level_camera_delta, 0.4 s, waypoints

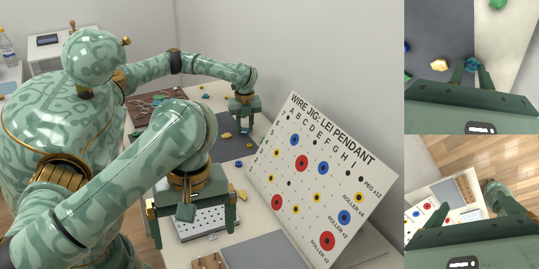R -40 499 445, 0 100 1, -97 1 -23, 110. L 113 790 1192, 1 100 -1, 100 -1 9, 32. Base. Camera 812, -3 56 83, 100 5 0

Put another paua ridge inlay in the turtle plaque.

R500500500500500501500 L480464511500500500491 B500500500
